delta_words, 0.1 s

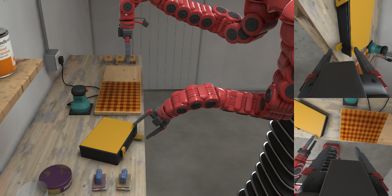R -84 482 1240, 0 100 0, -2 0 100, 80. L -16 734 1008, -64 74 22, -70 -68 24, 72. Camera 793, 0 49 87, 100 -1 0

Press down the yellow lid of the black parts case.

R right 0 tipaway 0 L left 8 down 7 away 4 tipaway 0
